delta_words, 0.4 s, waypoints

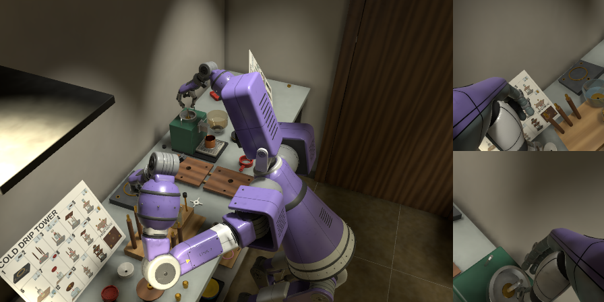R -182 1068 1648, 0 100 0, -99 0 15, 27, tips 14 26 124, 24 67 125, 6 70 126, -10 42 59. L -249 929 901, 0 100 0, 85 0 -53, 43, tips 15 -18 124, 24 -75 126, 6 -76 125, -10 -40 66. Base. Camera 1313, 0 64 77, 100 -1 0

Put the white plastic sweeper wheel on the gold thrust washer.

R left 1 up 12 tipaway 0 close 1t500501500i500501500m501498500r500499506 L right 0 close 1t500499500i500501500r500500500 B500500500
